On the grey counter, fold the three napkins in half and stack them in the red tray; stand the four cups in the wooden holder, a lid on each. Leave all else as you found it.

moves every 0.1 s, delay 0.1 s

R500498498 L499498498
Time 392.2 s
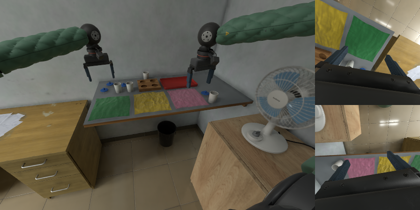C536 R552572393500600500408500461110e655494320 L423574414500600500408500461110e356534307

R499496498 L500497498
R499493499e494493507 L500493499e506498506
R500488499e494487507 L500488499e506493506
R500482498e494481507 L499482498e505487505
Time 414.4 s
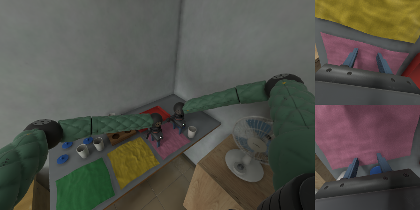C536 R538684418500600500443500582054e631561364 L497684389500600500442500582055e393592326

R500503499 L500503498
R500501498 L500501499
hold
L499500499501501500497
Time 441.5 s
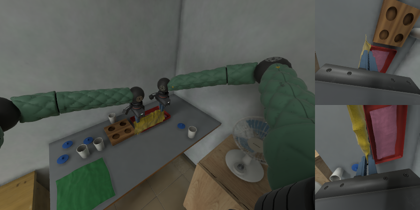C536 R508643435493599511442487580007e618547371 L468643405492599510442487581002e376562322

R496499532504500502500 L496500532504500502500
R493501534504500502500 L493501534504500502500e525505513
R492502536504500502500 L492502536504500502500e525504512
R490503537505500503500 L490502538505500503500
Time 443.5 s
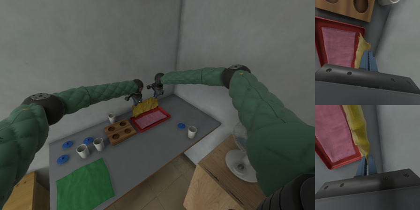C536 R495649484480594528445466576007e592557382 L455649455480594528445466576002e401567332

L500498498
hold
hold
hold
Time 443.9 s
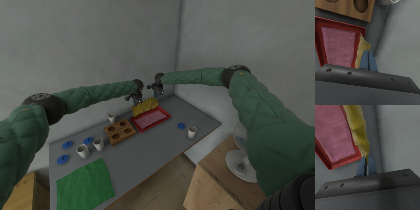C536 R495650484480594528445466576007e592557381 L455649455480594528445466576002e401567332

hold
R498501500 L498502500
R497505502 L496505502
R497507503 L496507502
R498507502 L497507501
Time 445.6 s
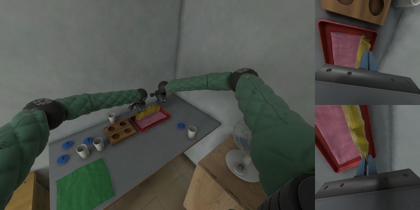C536 R502663475479593529445464575007e601561378 L462663445478593530446463575002e400573331

R509513486501500501500 L508514486501500501500
R509513487501500501500 L508514487502500501500
R508513486501500500500 L508514486
R508512487501500500500 L508512487501500500500
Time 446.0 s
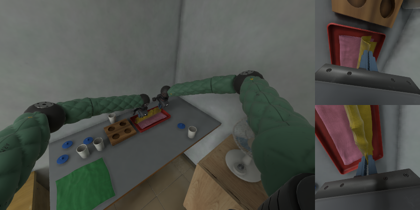C536 R506669470478592531446462575007e606563376 L466669440477592532446461575002e399576331

R507512486502500501500 L508511487501500501500e512511502
R509512486 L508511486e512510502
R509511487501500501500 L508511487501500501500e511512501
R508510487 L508511487e511513501
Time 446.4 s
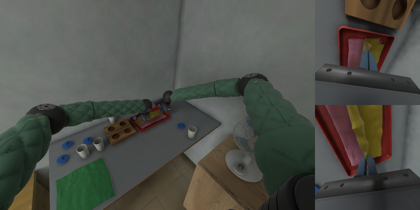C536 R510675465477592533446460574007e611565374 L469675435476592533447460574002e400578331

R507510487501500500500 L507511487501500501500
R506509489 L505509489
R505506492501500500500 L504507491501500500500
R503503494 L503504494
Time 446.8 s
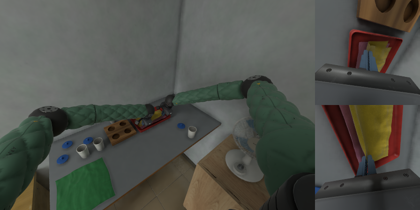C536 R512680461476591534446459573004e614567373 L472680431475591534447458574002e400580331

R501501496500500500490 L501501496
R500499497
hold
hold
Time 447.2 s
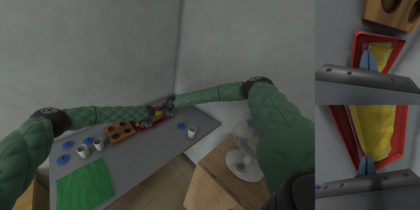C536 R513681460476591534446458573002e615567373 L473681430476591534447458574002e400581331

hold
hold
R500498498501500500510 L500498498500500500507
R500498498501500500507
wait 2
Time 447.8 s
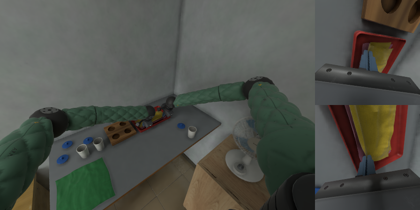C536 R513681459476591535446458573008e615567372 L473681430476591534447458574008e400581331

hold
hold
R499498499500500500509 L499498499501500500509
hold
hold
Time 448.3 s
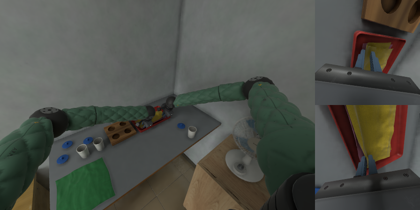C536 R513681460476591535446458573008e615568373 L473681430476591535447458573017e400581331

hold
hold
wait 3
R501494496499500499500 L501494497499500500500
R502490495498500499500 L502490495498500499500
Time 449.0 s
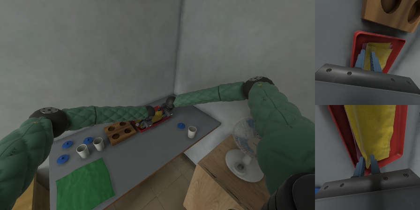C536 R513681460476591534446458573017e615567372 L473681430476591535447458574017e400580331

R502486495498500498500 L502487495497500498500
R502485495496500497500e489495506 L501486495496500497500
R501485496493500495500 L501485497493500495500
R500485498490500493500 L500485499490500493500
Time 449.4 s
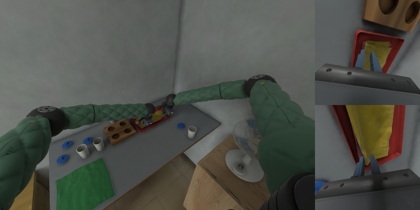C536 R514676458479593529445464575017e614563373 L474676429479593530446464576017e398579330

R499486499489500491500 L499486501489500492500e509506502
R499488499489500492500 L498489501490500492500e510508502
R499492498 L499493500494500495500e510508502
R500496498498500498500
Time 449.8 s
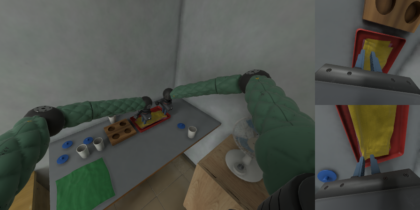C536 R514671458489598515442482579017e609560376 L474671429490598515443482580017e398579330

hold
hold
L497501504498500499496
L494505511495499497491
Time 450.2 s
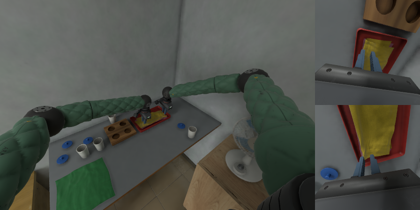C536 R514671458490599514442483579017e608560376 L474671430490598514443483580017e399579330

L493508516494499496500
L493509518494500495489
L493510516494500495500
L494509513495500496500
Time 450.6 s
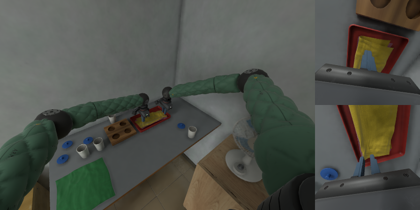C536 R514671458490599514442483579017e608560376 L471675437497600504441494581000e407586331

L496508507497500498500
L497508502499500499500
L498507500
R499498498 L499507499
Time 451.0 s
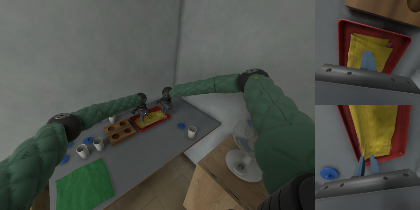C536 R514671458490599514442483579017e608560376 L470680441500600500441500581000e411590331

L499506499
L499504499
L500501498
L500499498500500500500
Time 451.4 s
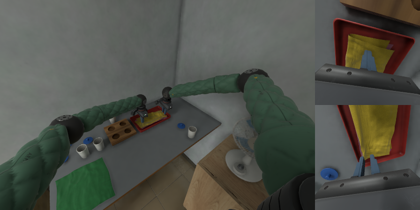C536 R514671458490599514442483579017e608560376 L470683441500600500441500581000e412591331

L500498498e521503504
hold
hold
L500498497
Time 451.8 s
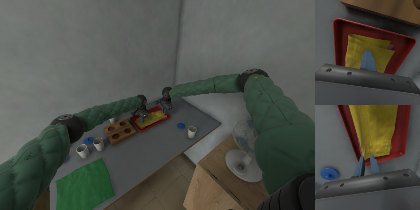C536 R514671458490599514442483579017e608560376 L470683441500600500441500581000e412590332

L500498495
L500498494
L500498494
L499498494
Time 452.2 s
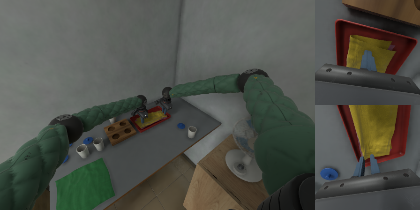C536 R514671458490599514442483579017e608560376 L470683439500600500441500581000e411590331

L500498495
hold
L500498498
hold
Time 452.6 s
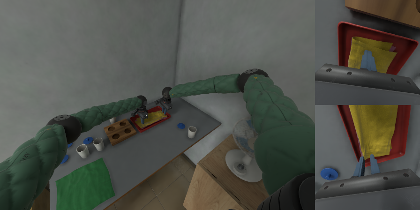C536 R514671458490599514442483579017e608560376 L470683438500600500441500581000e410590331

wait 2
L499499498
L499500498
L500500497
L500498496
L500498495
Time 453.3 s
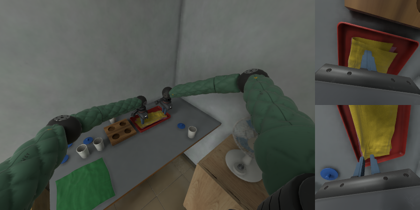C536 R514671458490599514442483579017e608560376 L470684438500600500441500581000e409591331

L500498495
L501498495
hold
L499498498
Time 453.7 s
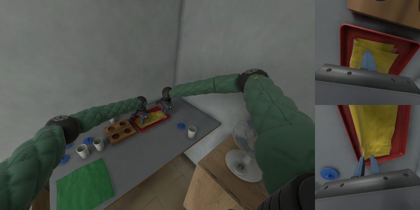C536 R514671458490599514442483579017e608560376 L471684437500600500441500581000e408591331

hold
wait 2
L500499498
hold
L500499497
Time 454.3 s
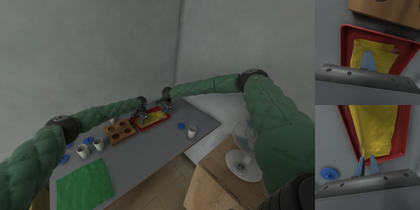C536 R514671458490599514442483579017e608560376 L470684437500600500441500581000e408591331

L499499496
L500499495
L500498494
L500498494
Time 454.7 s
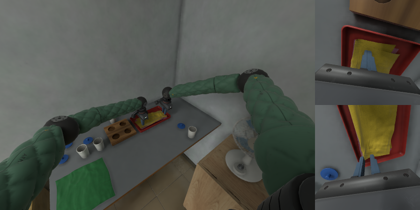C536 R514671458490599514442483579017e608560376 L471684435500600500441500581000e407591330

hold
hold
hold
L499493498
L499488498
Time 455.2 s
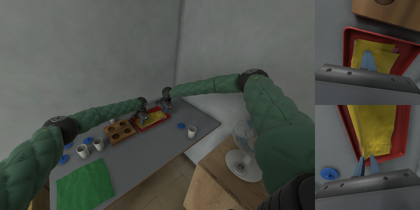C536 R514671458490599514442483579017e608560376 L471684435500600500441500581000e406590330

L498487499
L497490499500498500520
L494493500500495500500
L490496501500491499540
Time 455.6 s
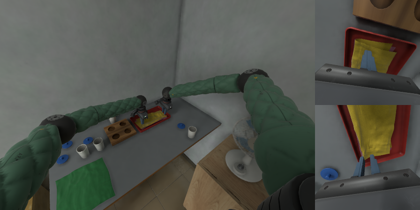C536 R514671458490599514442483579017e608560376 L470680435500600500439500579000e404589330

L486497501499488499540e511503503
L485498501499486500535e512504503
L487497501499487500500e512507501
L490498500499491499500e513508502
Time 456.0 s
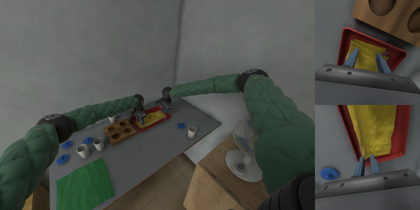C536 R514671458490599514442483579017e608560376 L464680436501600499426501567058e403588329

L494499500500495500500
L498500499
L500502498
L500503498
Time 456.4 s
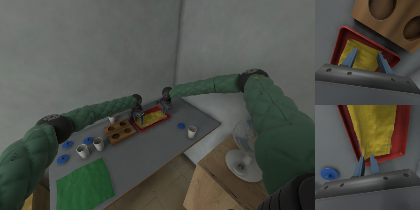C536 R514671458490599514442483579017e608560376 L462680437501600498422502562058e402589329

L500505498
L499506498
L499506498
L499504498
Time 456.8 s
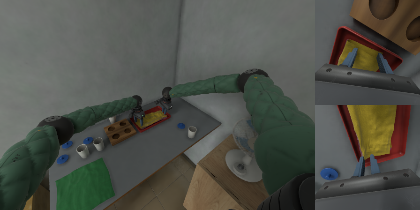C536 R514671458490599514442483579017e608560376 L462683436501600498422502562058e403591329

L500502498
hold
hold
hold
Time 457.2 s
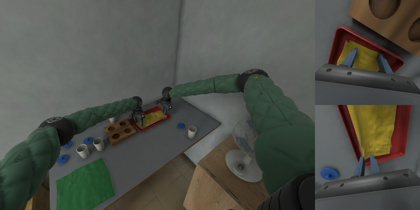C536 R514671458490599514442483579017e608560376 L462684437501600498422501562058e404591329

L500500498500500500503
L501499497500500500507
hold
L501500497500500499503
L501499497
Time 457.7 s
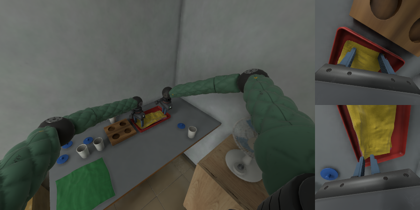C536 R514671458490599514442483579017e608560376 L463684436501600499422501562068e403591329

L501499497
hold
hold
hold
L501500497500500500504
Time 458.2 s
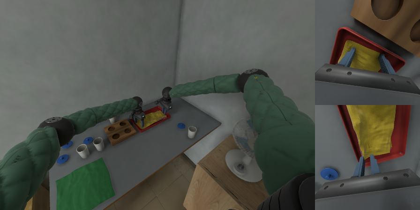C536 R514671458490599514442483579017e608560376 L463684436501600499422502562068e403591329

L502499497500500500508
L502499496
L501500497499500500503
L501499497
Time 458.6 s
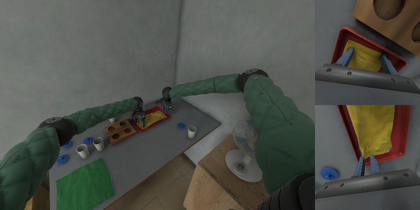C536 R514671458490599514442483579017e608560376 L464684435501600498422501562079e403591329

L501499497500500499504
L501500497
L501499497
hold
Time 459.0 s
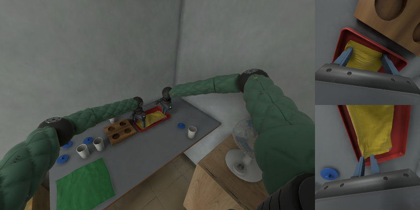C536 R514671458490599514442483579017e608560376 L465684435501600499422502562083e403591329

hold
hold
R500497498 L500495497
R501496497499501500503 L500491497
R502494495498501499500 L500486498
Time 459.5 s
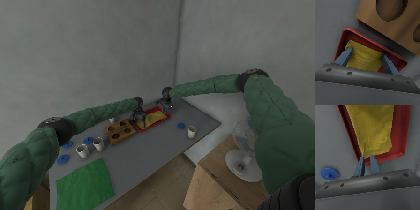C536 R515671458490599514442483580017e608560376 L465683434501600498422502562083e402591329

R502493494498500499505 L500482498500501500497
R502491492498500499500 L500479494e507492505
R503490488498500499504 L501477489500501501493
R502488481498500498500 L502474479501503501500
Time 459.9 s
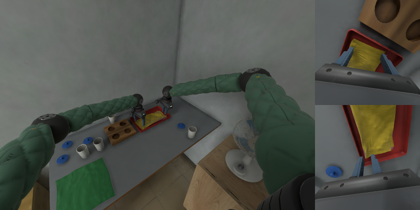C536 R516668454492599510442487580026e610558375 L465675432501600498422501563076e398585329

R500486474497500497503 L502473468501504500495
R497486470497500498500 L501473461501505500500
R495489470497500498503 L499479460500505500497e479492492
R493493472 L496487464500504500500e482496492
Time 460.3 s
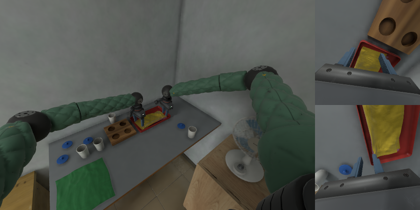C536 R515663443495600506442492581032e614555374 L466665418500600500427500568068e384579324

R490497473499500499503 L492494468500503500500e482498491
R487500472498500499500 L488499468499503500500
R483499471e487501506 L485498467499503500496
R479498469499500499500 L483497465
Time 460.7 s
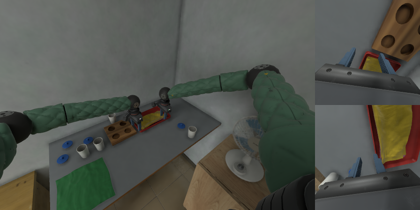C536 R510663432496600504442494581035e614554374 L461664404500600500430500572064e372577318

R478497467499500499505 L480497464500502500500
R476498465 L478498463500503500500
R473498464499500499500 L476498462500503500497
R471499464e474502511 L475498463499502500500e488504491
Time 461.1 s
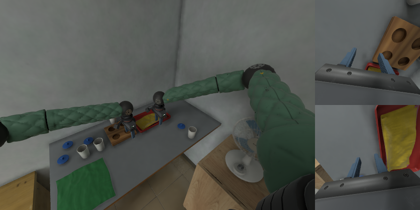C536 R500663418498600503442496581040e610554376 L453664389500600501433499574061e359576309

R469499463499501500505e472501511 L472498462499502500500e473499477
R468498463499501500500 L471498461500502499500e470498473
R467497463499500499500 L470498461500502499497
R466498462 L470498461500502500500
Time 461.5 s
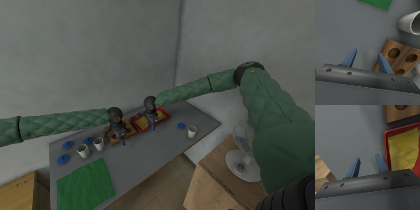C536 R486663402499600502442497582045e600553380 L441663373500600500435500576058e345573296

R466498462499500500504e464503511 L470498462500502500500
R465499461 L469499461499502500500
R465499463 L469499462
R465500462499500499500 L469500462499501500500
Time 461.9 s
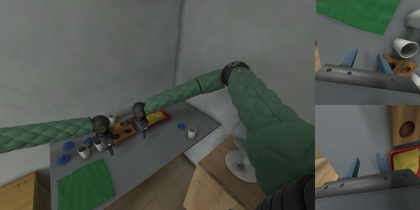C536 R471664386499600501442498582049e587555384 L428664357500600500437500578058e333573280

R466498464499501499503 L470498464500502500497
R466498464e460506508 L470498464e479495465
R468499465e460506506 L471499465500501501500
R470499467e462506505 L473498467
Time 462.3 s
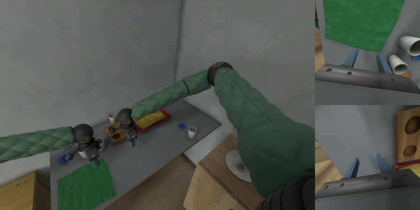C536 R457663371500600500443500582052e571555387 L415663341500600501439499579055e323569263

R472498469e463506503 L475497469499501500500
R474499470e466507502 L476499471499502500500
R476499472499500500503e468507501 L478499472
R478499474 L480499474500501500500
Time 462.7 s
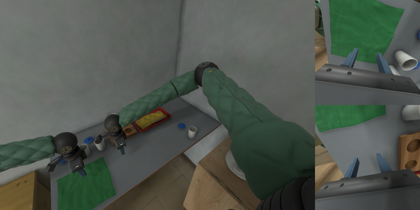C535 R445663358500600500443500582052e557556388 L404662329500600500440500580055e317568247

R480499475 L482499476
R482503476 L483503476
R483508477 L484508477500501500500
R483515477 L483515477
